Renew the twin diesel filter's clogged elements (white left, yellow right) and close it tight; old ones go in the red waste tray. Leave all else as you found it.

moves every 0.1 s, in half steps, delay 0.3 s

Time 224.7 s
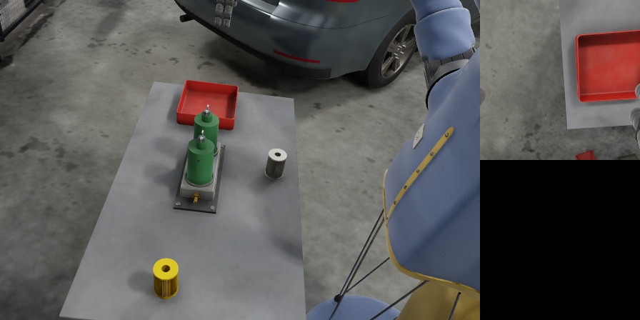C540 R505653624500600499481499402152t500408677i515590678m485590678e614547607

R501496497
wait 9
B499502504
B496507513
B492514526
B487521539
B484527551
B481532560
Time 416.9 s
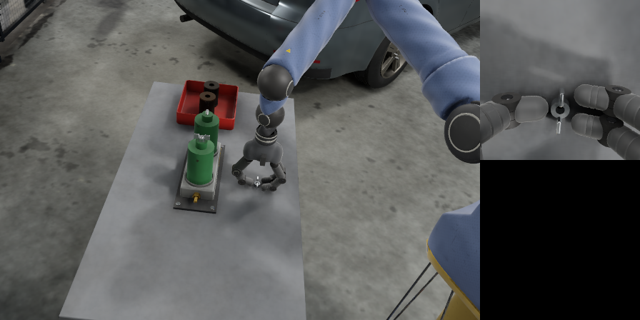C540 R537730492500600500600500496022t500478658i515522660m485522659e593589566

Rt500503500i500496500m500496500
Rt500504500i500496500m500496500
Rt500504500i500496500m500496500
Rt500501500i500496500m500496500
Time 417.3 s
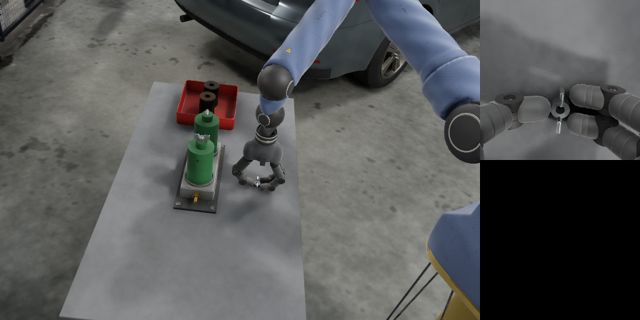C540 R537730492500600500600500496015t500480658i515518659m485517659e593589566

Rt500499500i500501500m500500501
Rt500501498i500499499m500499499
Rt500504497i500498498m500498498
Rt500506497i500496498m500496498
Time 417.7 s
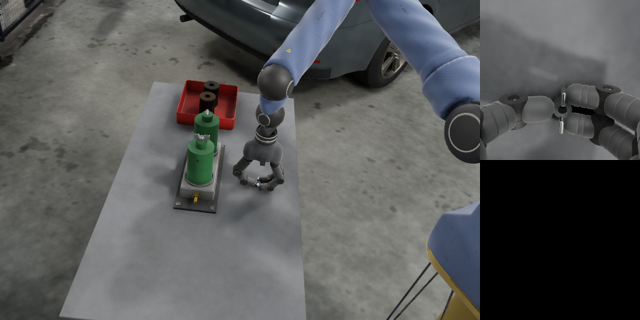C540 R537730492500600500600500496008t500483659i515514660m485514660e593589566

hold
Ri500496499
Rm500495498
hold
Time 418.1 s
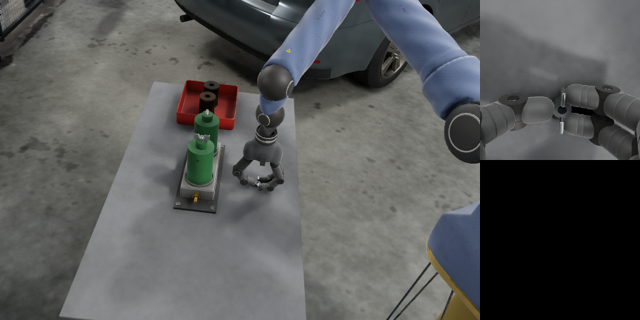C540 R537730492500600500600500496008t500483657i515513659m485514659e593589566

Rt500505498
hold
R502480499
R502450499
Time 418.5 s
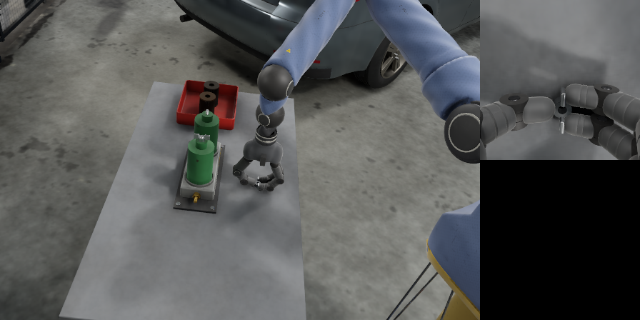C540 R537730492500600500600500496007t500484657i515513659m485513659e593589566

R500420500
R496398502
R491388504
R484386508e545426483
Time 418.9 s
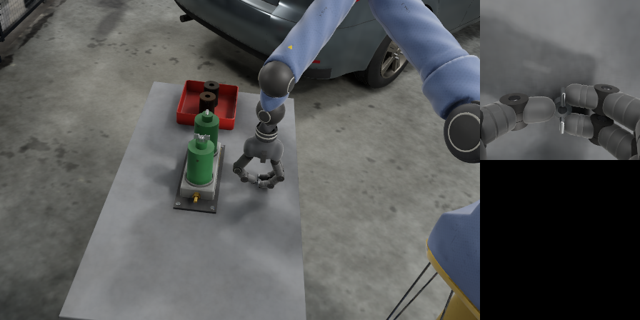C540 R537726492500600500600500496007t500484658i515513659m485513659e595585565

R475390514
R466392518
R455400526
R442410531500500500500
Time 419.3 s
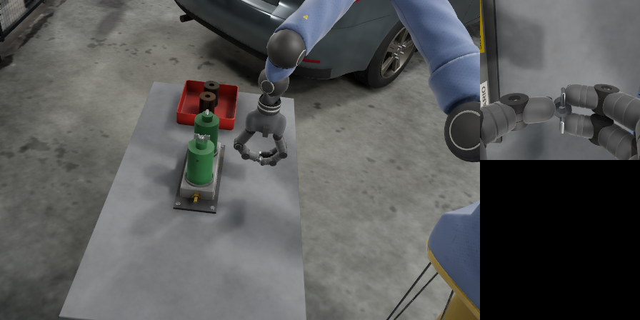C540 R535703493500600500600500496007t500484658i515513659m485513659e604569562

R429426537
R417446545
R408470549e455488475
R407492552
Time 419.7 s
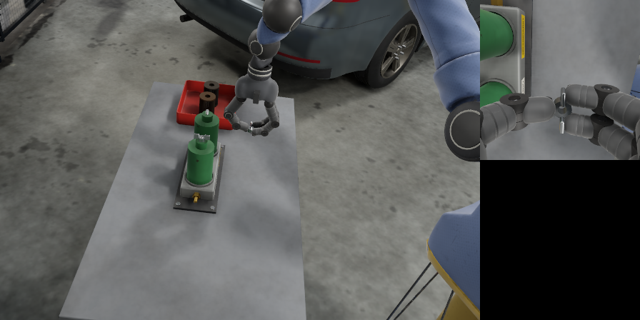C540 R525682499500600500600500496007t500484658i515513659m485513659e609558557

R415508546
R437522536
R464522521
R488510508
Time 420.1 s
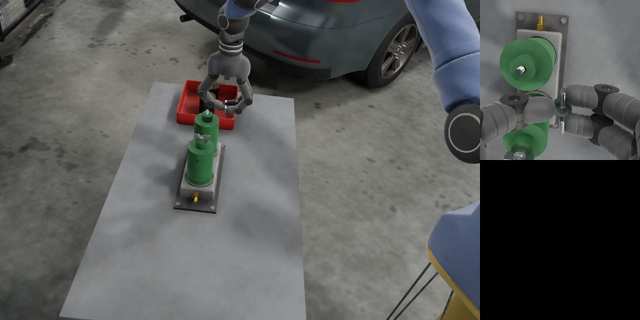C540 R505675509501600499600499496007t500484658i515513659m485513659e601554551

hold
hold
hold
hold
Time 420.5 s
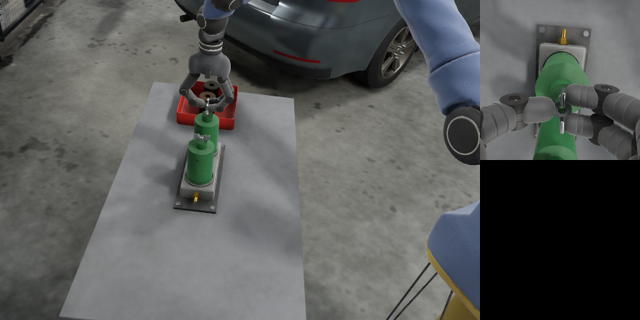C540 R495679514501600499600499496007t500484658i515513659m485513659e594557549

hold
R503498501
R504500500
R504502498
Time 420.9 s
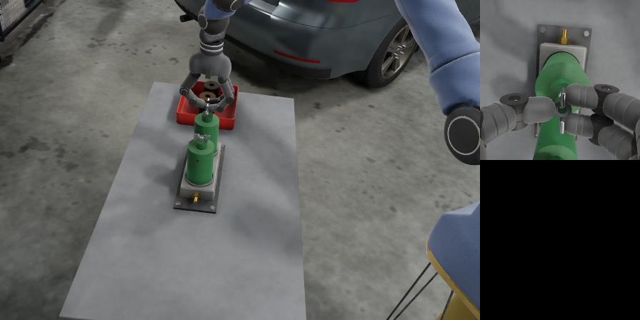C540 R495679514500600500600500496007t500484658i515513659m485513659e594557550

R504504498
R502506499
R502506499
R504506498
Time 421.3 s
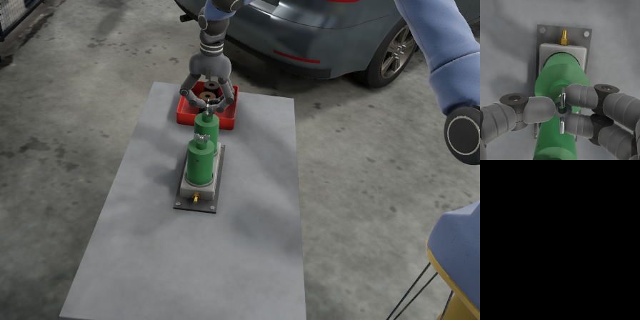C540 R495680514500600500600500496007t500484658i515513659m485513659e594557550

R504506498
R504506498
R504504498
R502502499
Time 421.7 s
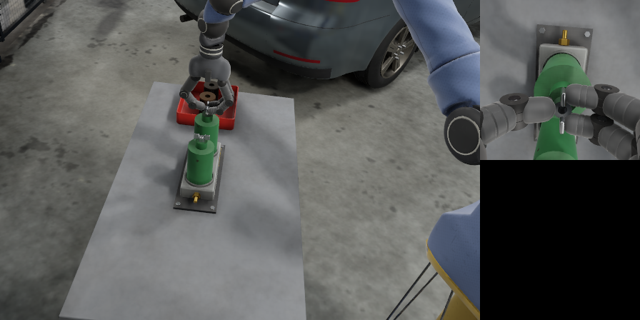C540 R495682514500600500600500496007t500484658i515513659m485513659e593558550

R504494498
R504494498
hold
hold
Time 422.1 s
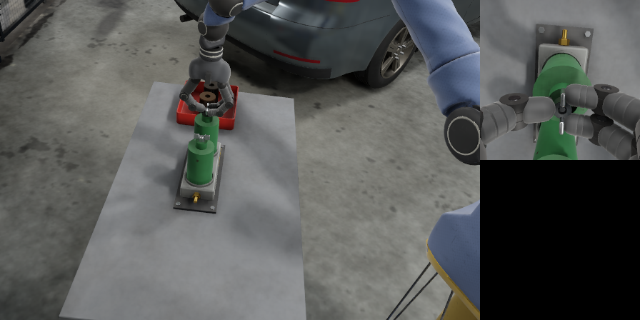C540 R495683514500600500600500496007t500484658i515513659m485513659e593559551

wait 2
Rt500502499i500498499m500497499
R502494499t500501500i500499500m500499500
R502492499t500498500i500502500m500502500
R502490499t500497500i500503500m500503500
R504484498t500496499i500504499m500504499
R504478498t500492500i500509500m500508500
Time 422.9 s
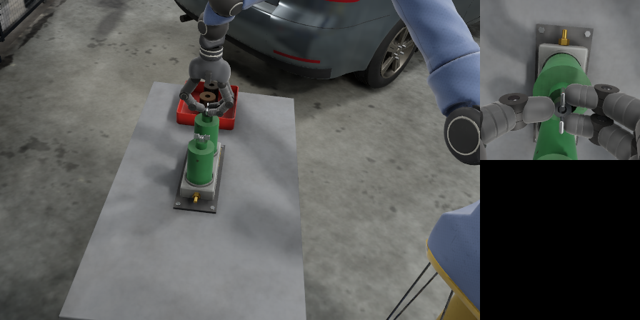C540 R495683514500600500600500496008t500483658i515513660m485514660e593559551

R504474498t500491501i500511500m500510500
R502474499t500493501
R502482499
hold
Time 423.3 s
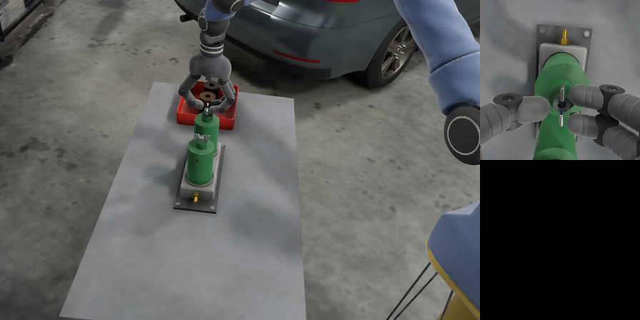C540 R495679514500600500600500496020t500477658i515519660m485520660e594557550

hold
hold
hold
R504494498
hold
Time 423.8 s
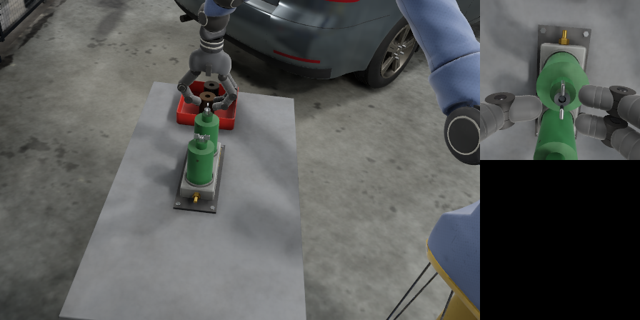C540 R495677514500600500600500496032t500472659i515526660m485526660e595556549

R504492500
hold
hold
hold
R503496497t500494499i500506500m500507500
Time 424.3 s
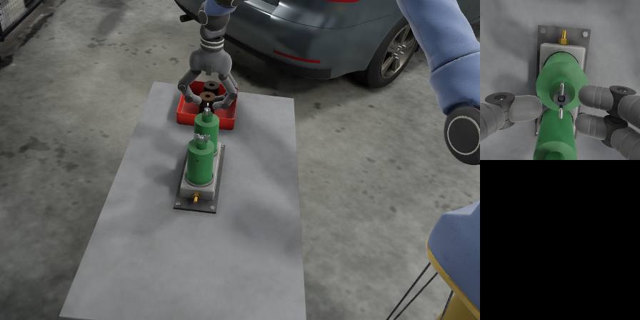C540 R495676514500600500600500496032t500472659i515526660m485526660e595556549

R503494497t500490505i500515510m500515510
Rt500484515i500519518m500519518
R506496499t500484517
R516502497m500507508
R527504496i500503503m500503503
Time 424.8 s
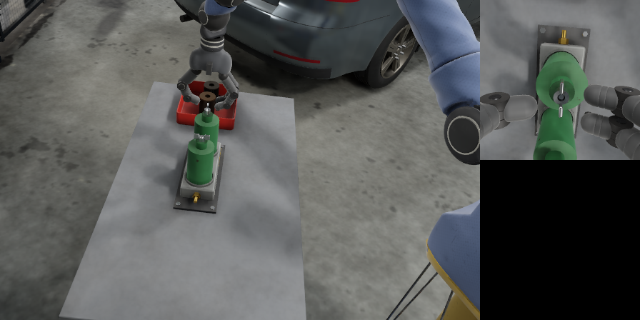C540 R495676514500600500600500496049t500465661i515536665m485536666e595555549

R533502500
R534498506
R538498520
R542496529
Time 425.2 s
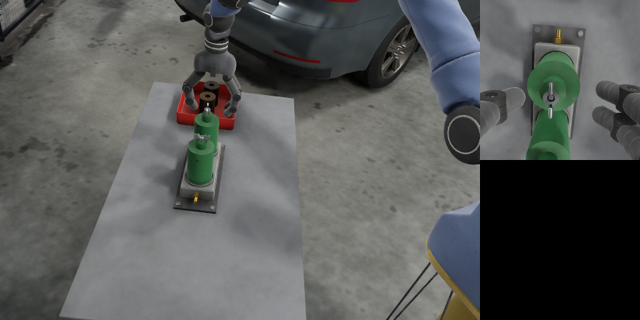C540 R499677514500600500600500496074t500451677i515548678m485548678e597556551

R549496515
R551496492t500501500
R540496468
R522498452t500503500
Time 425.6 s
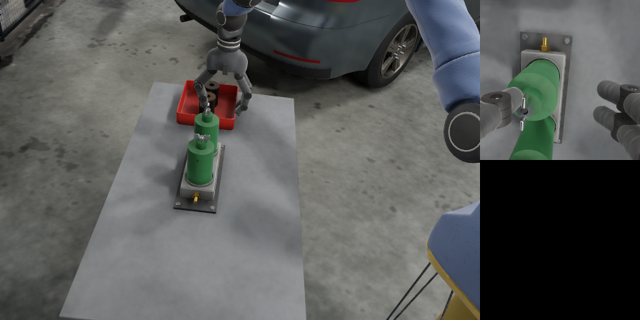C540 R507677518499600499600501496077t500449677i515549678m485548679e605556554

R493498448
R471500456
R456500481
R453498509
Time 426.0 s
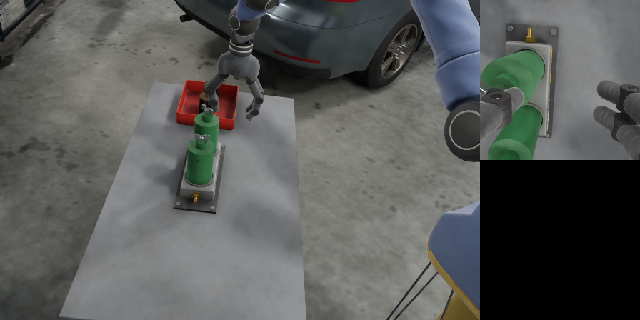C540 R514677512499600500600501495075t500451676i515549678m485548679e609555556

R467496533
R487496548t500496501
R514496549
R537496538t500498500
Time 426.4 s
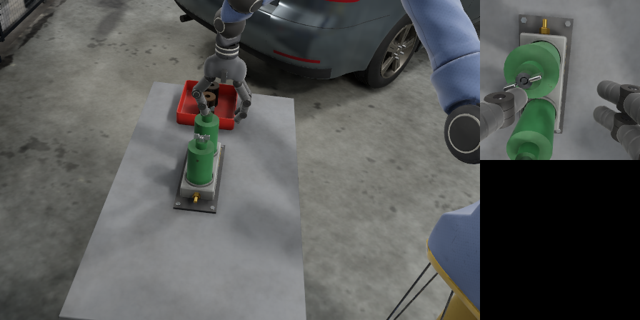C540 R504678510500600500600500496072t500454676i515549678m485548679e600556552

R550496512
R551496487
R538496463t500504500
R517498450t500505500
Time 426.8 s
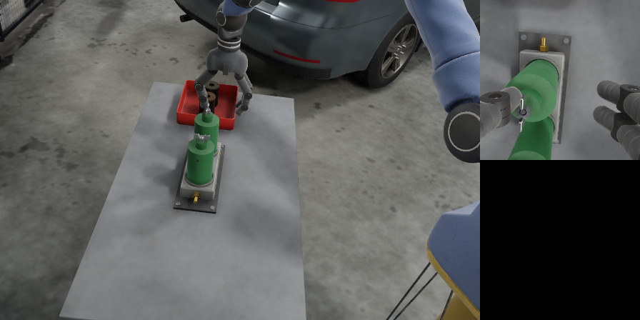C540 R507678519500600499600500496079t500447677i515549678m485548679e605557555

R489498448t500504500
R466498461
R454498486
R453500513t500498500
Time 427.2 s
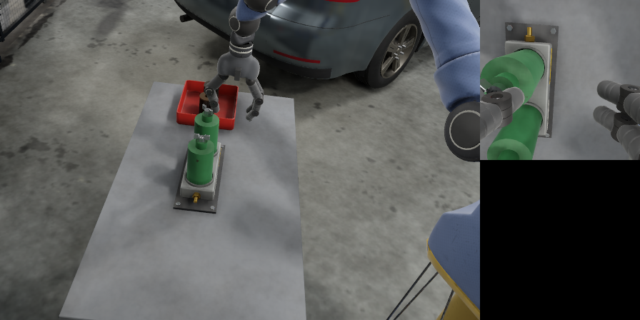C540 R513678511499600500600501495075t500451677i515549678m485548679e609556556

R470498536t500496500
R491498548
R519496546t500496500
R542496533
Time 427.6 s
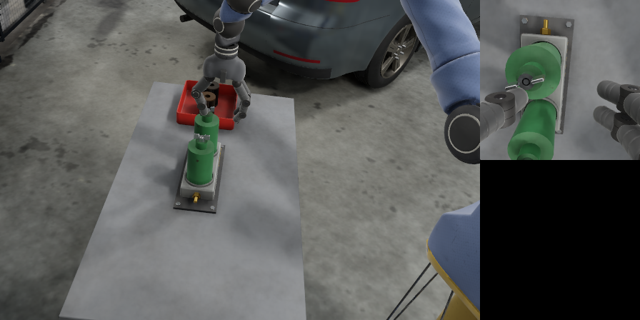C540 R504678510500600500600500496072t500454677i515548678m485548679e600557553

R553496509
R551496483t500502500
R532496461t500504500
R511496448t500505500
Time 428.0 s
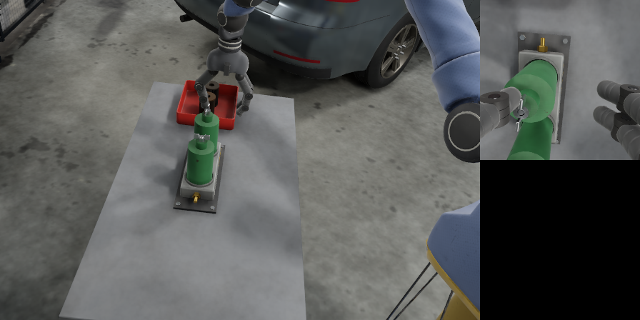C540 R508678518500600499600500496079t500447677i515548678m485548679e606557555

R484498450
R462500465t500501500
R453500493
R456498518t500498500
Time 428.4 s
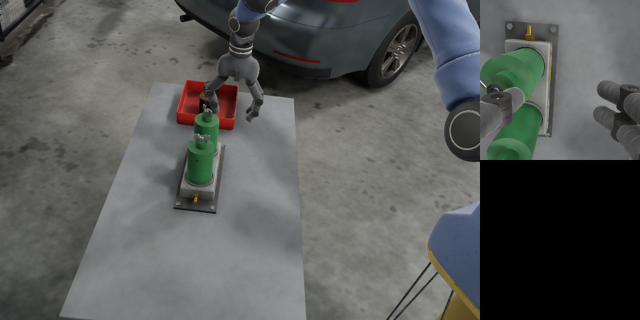C540 R513678511499600500600501495074t500452677i515548678m485548679e608557556

R476496538t500496500
R499496549t500496500
R525496544t500497500e529498511
R544498528t500499500e539496513
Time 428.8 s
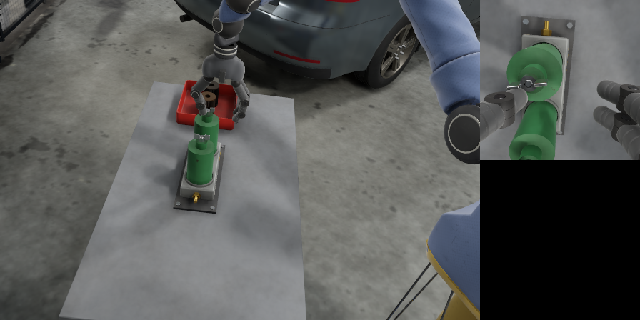C540 R503678511500600500600500496072t500454676i515548678m485548679e600558553

R552496502e535500514
R547496478t500502500
R529496458t500504500
R506498446t500505500
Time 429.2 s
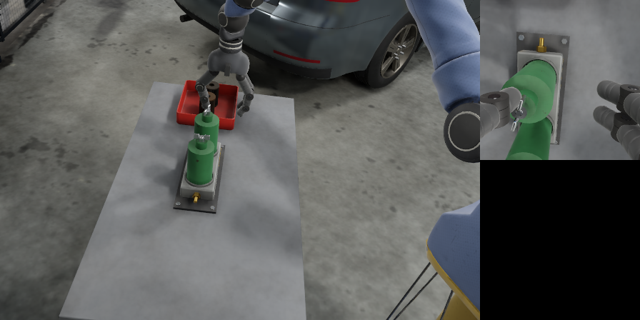C540 R509678518500600499600500496079t500447676i515548678m485548679e606557555

R480498452
R459498468
R453498498
R460498523
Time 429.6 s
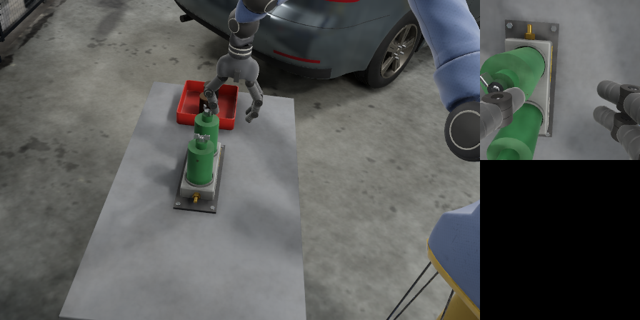C540 R513678510499600500600501495074t500452676i515548678m485548679e608557556

R480498542t500496501
R503498549
R528496542t500497500
R539496528
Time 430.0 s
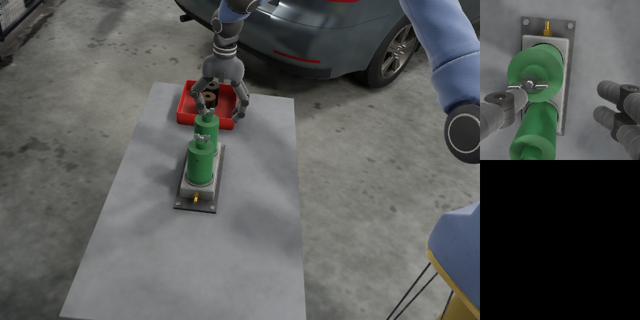C540 R503678511500600500600500496072t500454676i515548678m485548679e599557553

R507496521
R466496518502500499500
R463498511t500502500
hold
